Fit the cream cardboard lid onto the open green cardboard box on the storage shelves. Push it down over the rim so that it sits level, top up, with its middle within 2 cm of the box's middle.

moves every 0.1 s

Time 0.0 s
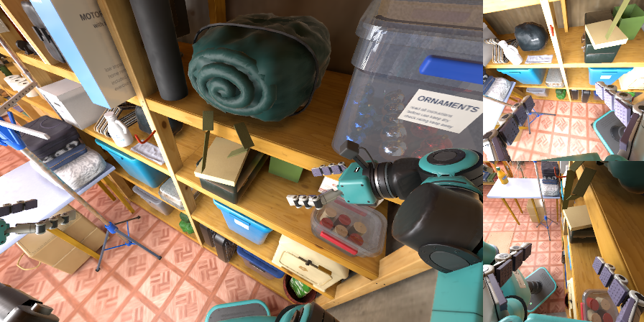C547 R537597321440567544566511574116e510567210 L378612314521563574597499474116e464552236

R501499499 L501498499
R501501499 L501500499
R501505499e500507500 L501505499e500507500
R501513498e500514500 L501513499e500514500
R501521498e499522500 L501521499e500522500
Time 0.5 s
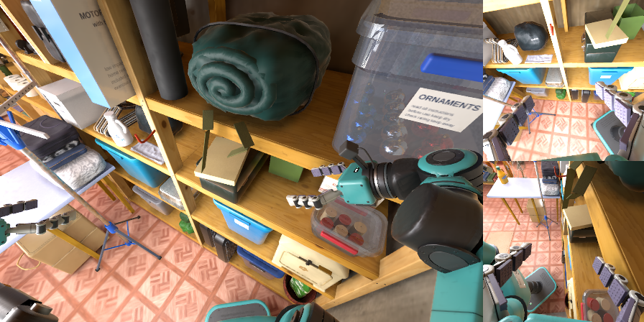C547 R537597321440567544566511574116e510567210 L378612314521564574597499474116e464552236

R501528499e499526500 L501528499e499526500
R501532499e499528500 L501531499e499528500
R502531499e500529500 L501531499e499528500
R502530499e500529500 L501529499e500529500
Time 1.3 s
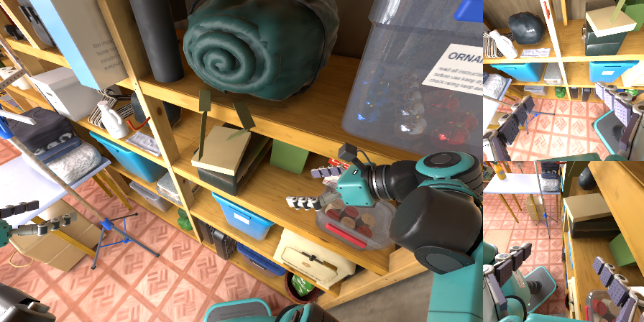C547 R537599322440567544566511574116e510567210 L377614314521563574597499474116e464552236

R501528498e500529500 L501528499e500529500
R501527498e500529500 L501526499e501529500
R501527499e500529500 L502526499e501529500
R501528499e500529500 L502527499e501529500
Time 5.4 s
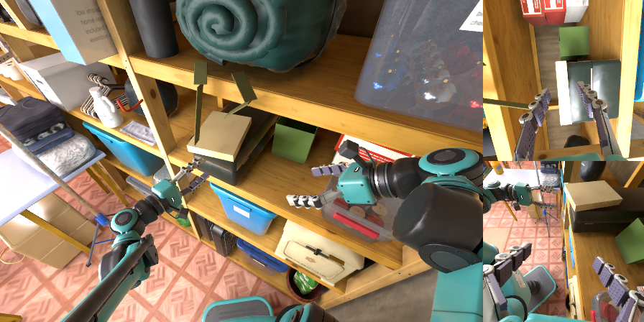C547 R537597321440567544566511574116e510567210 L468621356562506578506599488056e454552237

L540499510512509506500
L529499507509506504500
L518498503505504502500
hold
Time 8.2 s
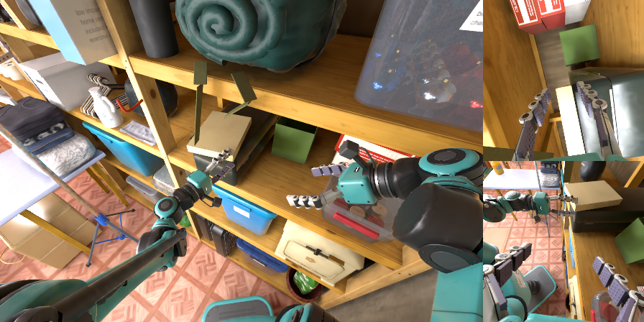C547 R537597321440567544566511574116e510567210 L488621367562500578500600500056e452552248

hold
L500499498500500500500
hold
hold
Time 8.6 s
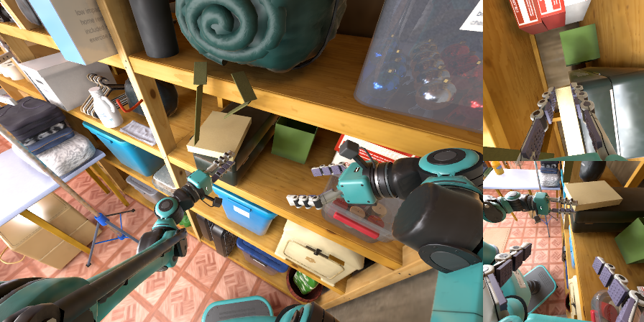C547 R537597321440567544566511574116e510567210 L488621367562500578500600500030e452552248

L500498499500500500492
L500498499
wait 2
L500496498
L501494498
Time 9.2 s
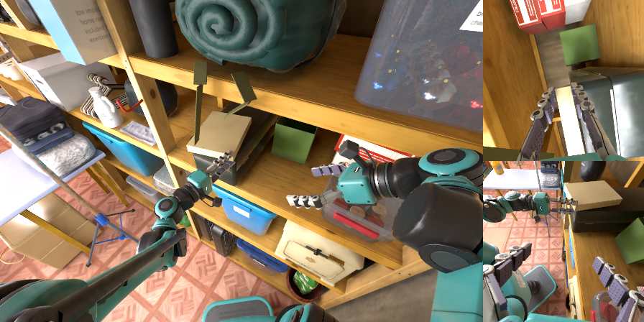C547 R537597321440567544566511574116e510567210 L488621367562500578500600500030e452552248

L503489499
L507485502500501500500
L516482507500503500500
L527481513500506500500
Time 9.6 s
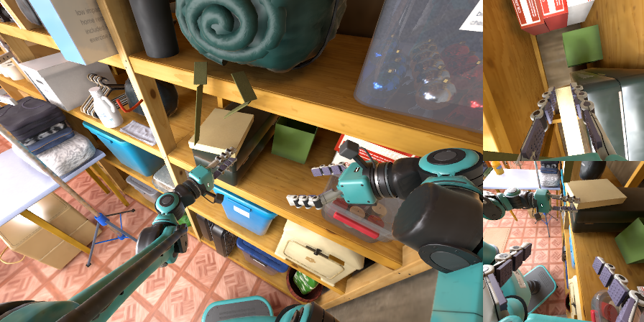C547 R537597321440567544566511574116e510567210 L491617368563501577500600499030e452552244

L539482520501509500500
L549483527501510500500
L556484531501511500500
L559485533500511500500
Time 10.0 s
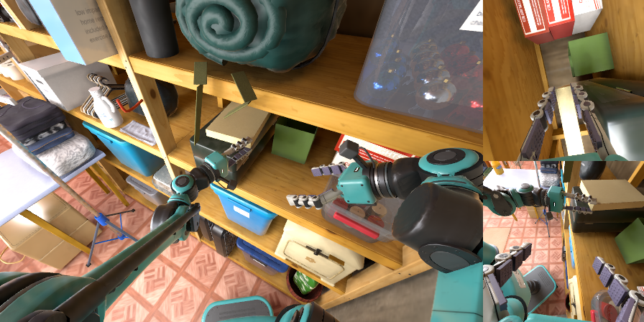C547 R537597321440567544566511574116e510567210 L506612376571500570500600500030e453552249

L561485533500511500500
L561485533500511500500
L562485532500510500500
L562486531500508499500
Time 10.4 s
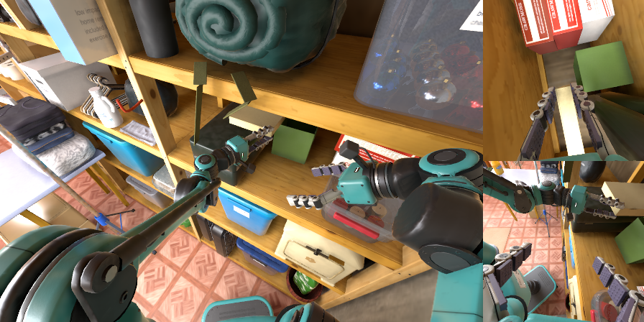C547 R537597321440567544566511574116e510567210 L525608387579501562499600499030e456554260

L563486530499506499500
L564487529498505499500
L564487527498504499500
L564488527497502499500
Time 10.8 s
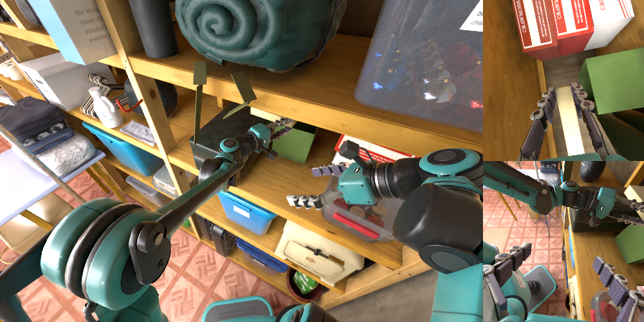C547 R537597321440567544566511574116e510567209 L545605396582502557500600497030e462558270

L562493525496499499500
L560498524495496498500
L553506520495493498500
L545511517495491497500
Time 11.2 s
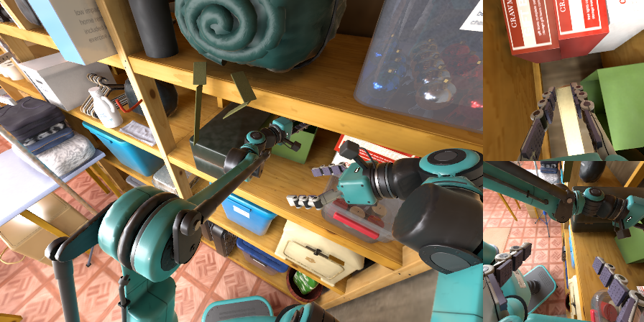C547 R537597321440567544566511574116e509567209 L563605404580503560502600492030e470562277

L533513512496491497500
L522512507497493497500
L512507503498495498500
hold
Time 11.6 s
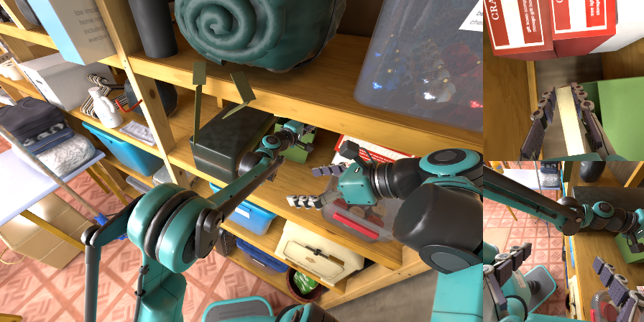C547 R537597321440567544566511574116e509567209 L571609407575503566506599488030e475565280

hold
hold
hold
hold
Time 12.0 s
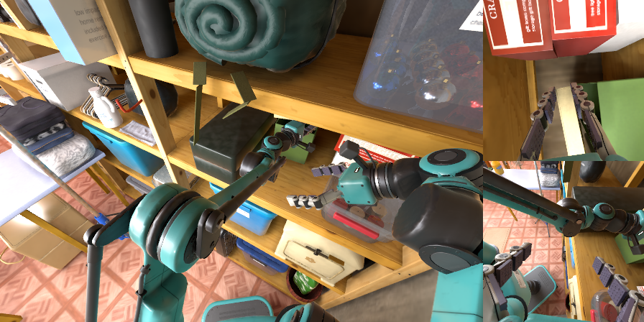C547 R537597321440567544566511574116e510567209 L571609407575504566506599488030e476566281

L498498499501500500500
L498499498
L498501498
L498505498502501500500
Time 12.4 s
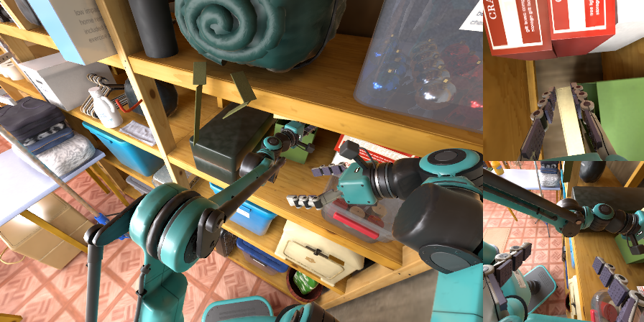C547 R537597321440567544566511574116e510567209 L571609407575503566506599489030e476566281

L498509498
L498512497503501500500
L498512496
L499509494
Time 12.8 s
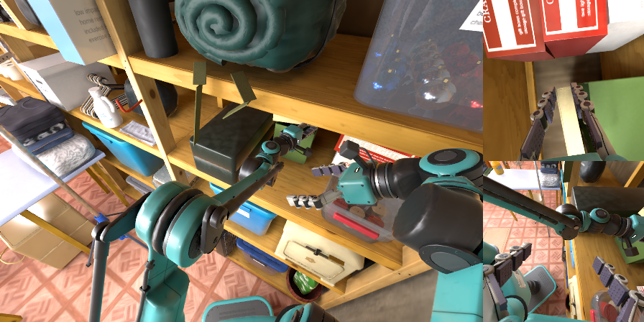C547 R537597321440567544566511574116e510567209 L571613406575502566506599491030e476567282

L500506491
L502503490
L501502491
L501503493
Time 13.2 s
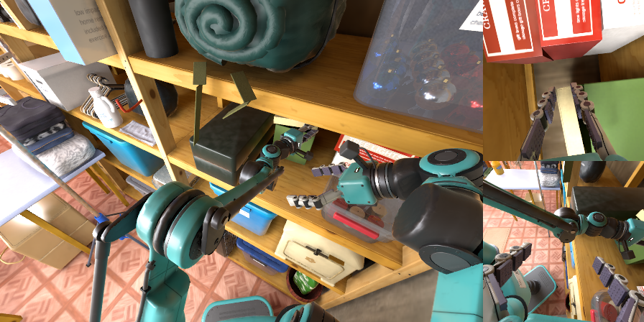C547 R537597321440567544566511574116e509567210 L571615404576502566506599491030e477567282

L499504496501500500500
L499505498
L499504499
L499503499
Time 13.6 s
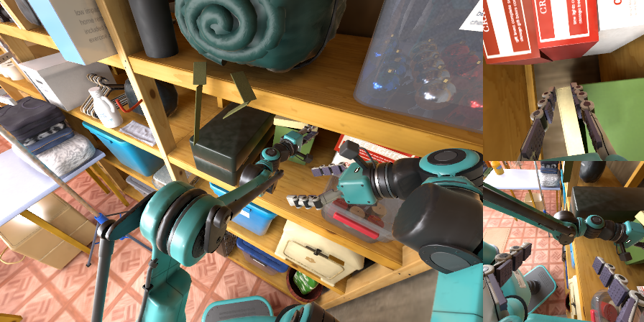C547 R537597321440567544566511574116e510567210 L571617404576500566506600493030e478568283

hold
L499500499499500501510
L499500499498500501505
hold
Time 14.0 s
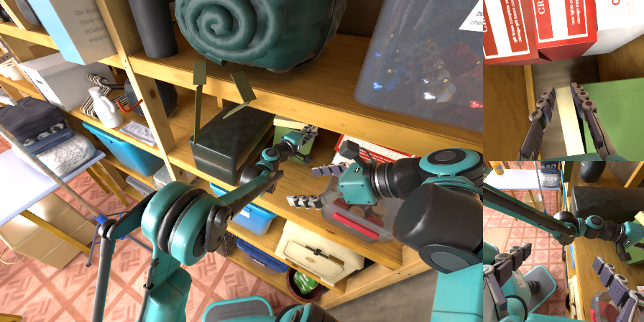C547 R537597321440567544566511574116e510567210 L571617404576501566506600492039e478568284

hold
hold
L498498498500500500500
hold
hold
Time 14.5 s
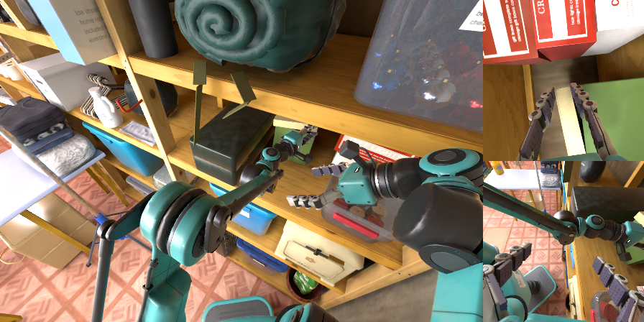C547 R537597321440567544566511574116e510567210 L571618404576501565505599492035e478568283

L499498499
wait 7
L498498498
hold
hold
L498498498500500500486
hold
hold
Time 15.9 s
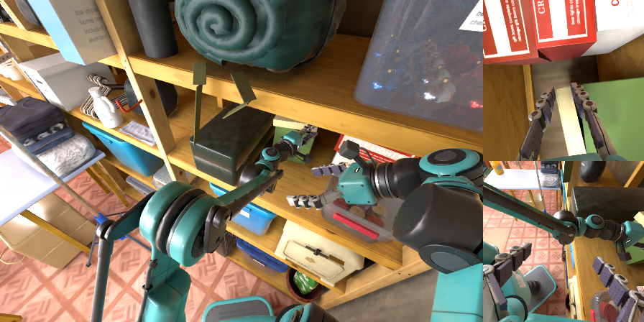C547 R537597321440567544566511574116e510567210 L571617404576501565505599492033e477567283

hold
hold
L499496499
L499493498500501500500
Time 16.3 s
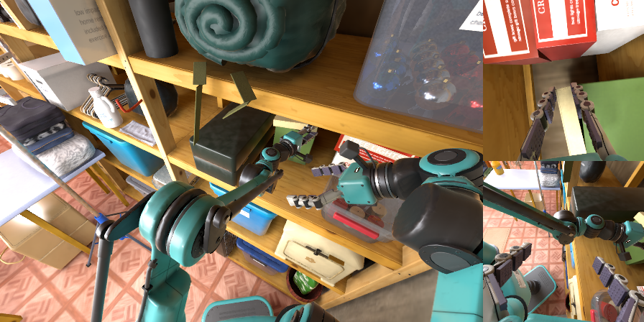C547 R537597321440567544566511574116e510567209 L571617404576502565505599491030e477567283

L499490498500502500500
L498487497501503501500
L498488497501504501500
L498489497
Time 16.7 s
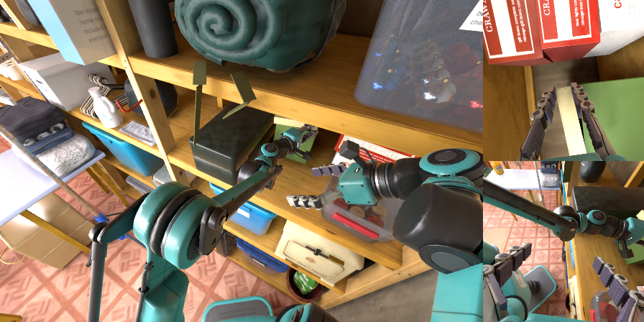C547 R537597321440567544566511574116e509567209 L571615403578503563504599490030e476566282

L499493498501503500500
hold
hold
L499497498501500500500
